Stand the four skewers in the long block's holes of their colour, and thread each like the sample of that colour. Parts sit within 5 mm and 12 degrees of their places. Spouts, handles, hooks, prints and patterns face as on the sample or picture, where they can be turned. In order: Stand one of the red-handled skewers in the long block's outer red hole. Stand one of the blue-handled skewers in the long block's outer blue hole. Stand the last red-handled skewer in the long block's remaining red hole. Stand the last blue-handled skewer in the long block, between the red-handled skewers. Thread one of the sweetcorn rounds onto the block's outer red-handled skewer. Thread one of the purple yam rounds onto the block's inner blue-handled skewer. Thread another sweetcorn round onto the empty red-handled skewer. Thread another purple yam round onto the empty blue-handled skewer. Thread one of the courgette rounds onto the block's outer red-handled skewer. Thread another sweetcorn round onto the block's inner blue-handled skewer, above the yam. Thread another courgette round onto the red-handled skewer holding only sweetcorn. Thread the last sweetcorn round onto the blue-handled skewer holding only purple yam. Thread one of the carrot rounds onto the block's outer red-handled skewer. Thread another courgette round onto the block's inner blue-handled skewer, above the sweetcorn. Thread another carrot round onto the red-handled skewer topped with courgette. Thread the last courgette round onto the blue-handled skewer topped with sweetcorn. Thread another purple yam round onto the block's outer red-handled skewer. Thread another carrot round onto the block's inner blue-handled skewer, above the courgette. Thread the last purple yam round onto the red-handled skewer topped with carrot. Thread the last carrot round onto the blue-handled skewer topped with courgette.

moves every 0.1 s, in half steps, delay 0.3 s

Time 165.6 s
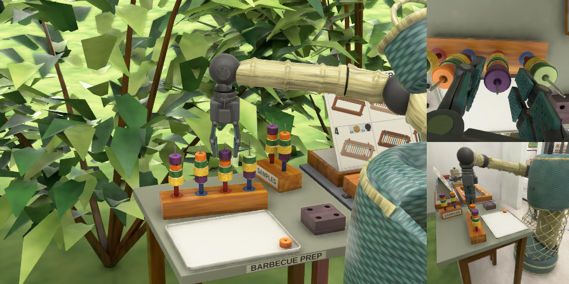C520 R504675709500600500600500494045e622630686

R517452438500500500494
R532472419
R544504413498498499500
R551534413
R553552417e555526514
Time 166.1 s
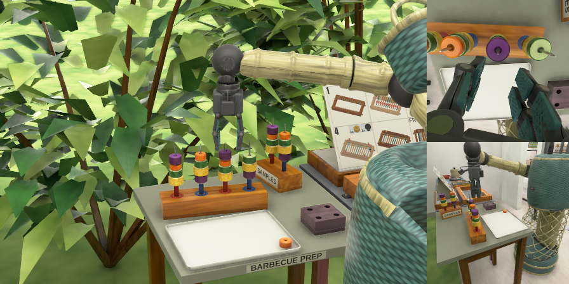C520 R508666695500600501600500494039e627624685

R554564423497498500500
R553570427
R552574431
R549576435498498499500
R549578435
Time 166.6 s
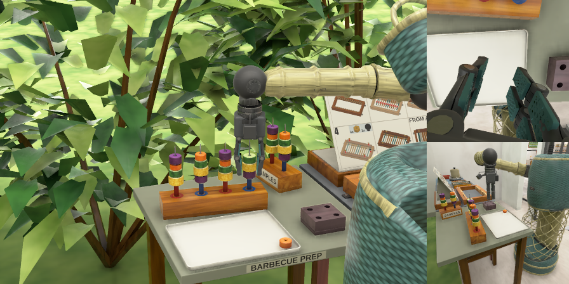C520 R521678676499600501600501496039e639628688

R549578435e531540509
R550572437e530540507
R546566442498498499500e522532504
R535546454e516520502
R523526467e509514502
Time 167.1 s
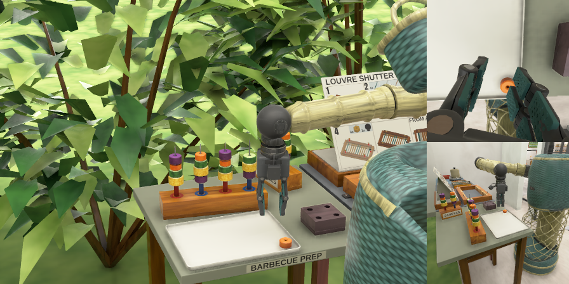C520 R536701656499600500600501497039e651638690

R510510483
R502502494
hold
hold
R500512500
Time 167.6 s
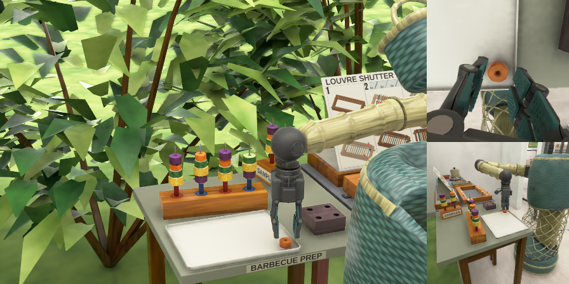C520 R541707648500600500600500498039e653642691

R500524500
R500528500
R500522500
R501512498
hold
hold
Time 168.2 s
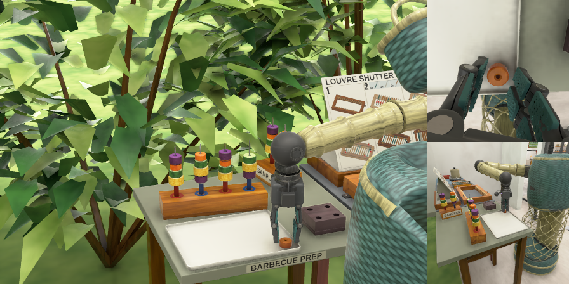C520 R541712649500600500600500498039e653644691

R498500499500500500485
hold
R500500500
hold
hold
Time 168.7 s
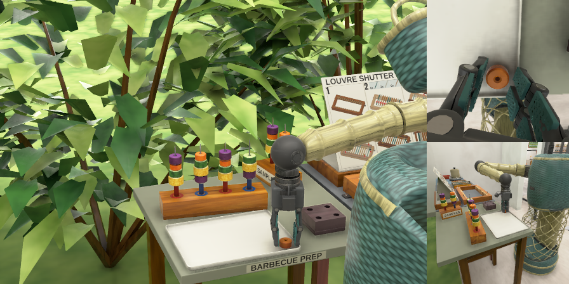C520 R541713648500600500600500498031e653644691

R500500500500500500494
hold
hold
R498484499500500500490
R498464503
R493440520e505474496
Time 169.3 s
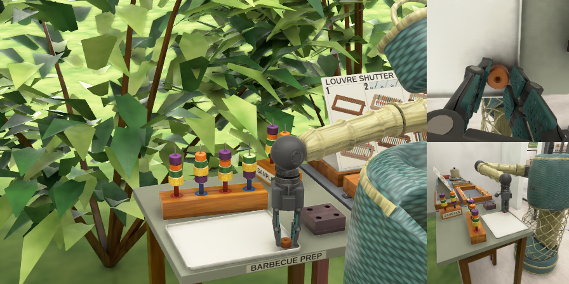C520 R541713649500600500600500498029e653644691

R487422538e508470496
R482416554
R479418564
R477422573
R476424577
